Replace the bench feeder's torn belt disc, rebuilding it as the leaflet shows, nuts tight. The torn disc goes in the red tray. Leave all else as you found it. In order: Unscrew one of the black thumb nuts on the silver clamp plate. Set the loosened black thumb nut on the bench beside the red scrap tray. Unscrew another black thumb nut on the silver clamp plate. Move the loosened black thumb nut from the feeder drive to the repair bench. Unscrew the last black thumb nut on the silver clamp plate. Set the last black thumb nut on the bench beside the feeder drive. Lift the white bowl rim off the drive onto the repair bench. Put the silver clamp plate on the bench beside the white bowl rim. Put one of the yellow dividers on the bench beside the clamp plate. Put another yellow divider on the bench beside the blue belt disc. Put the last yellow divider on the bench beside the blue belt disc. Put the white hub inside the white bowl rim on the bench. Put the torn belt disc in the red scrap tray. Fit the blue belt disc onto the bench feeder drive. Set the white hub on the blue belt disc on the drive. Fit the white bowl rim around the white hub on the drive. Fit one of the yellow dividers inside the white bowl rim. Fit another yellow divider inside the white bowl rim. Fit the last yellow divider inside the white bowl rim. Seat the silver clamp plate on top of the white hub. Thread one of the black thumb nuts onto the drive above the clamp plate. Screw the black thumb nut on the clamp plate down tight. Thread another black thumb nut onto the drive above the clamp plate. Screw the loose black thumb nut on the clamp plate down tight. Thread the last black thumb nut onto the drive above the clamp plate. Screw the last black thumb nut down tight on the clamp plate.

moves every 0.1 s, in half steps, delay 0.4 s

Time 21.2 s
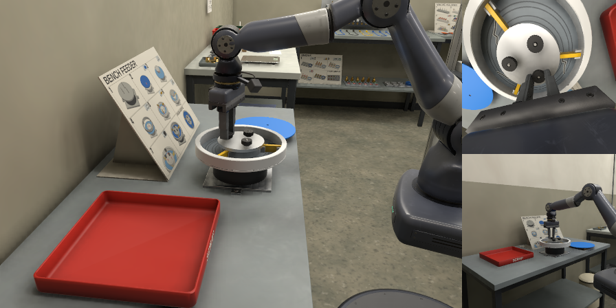C525 R501598473500600501457501410025e583516464

R504500502500600500506
R502498500500620500500
R502498500500622500500
R502498500500622500500
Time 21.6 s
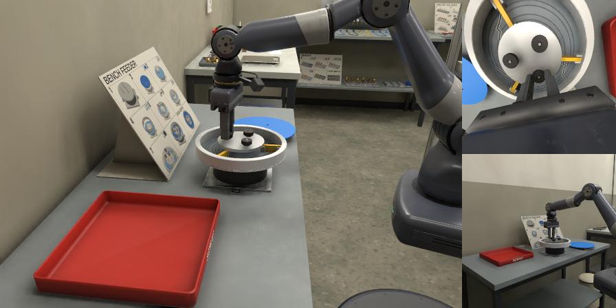C525 R501598473500600501468501405025e583516464

R502498500500620500500
R502498500500618500500
R502498500500620500500
R502498502500620500500
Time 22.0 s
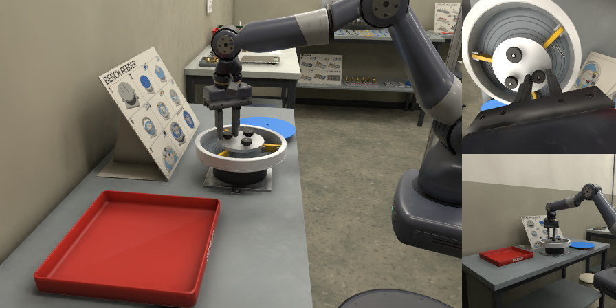C525 R501598473501600501405501469031e582516464

R502498502500620500500
R504498500502620500500
R504498500502620500500
R502498500500618500500
